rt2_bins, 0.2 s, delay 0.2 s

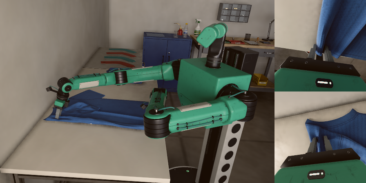R 813 -390 20, 26 -10 -96, -39 -92 -1, 26. L 284 -93 17, -5 2 -100, -39 -92 0, 29. Base. Camera 844 886 731, -36 -84 -40, -93 37 5

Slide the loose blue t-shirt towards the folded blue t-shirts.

0 129 130 129 128 128 128 226 129 130 128 128 128 128 225 128 128 128
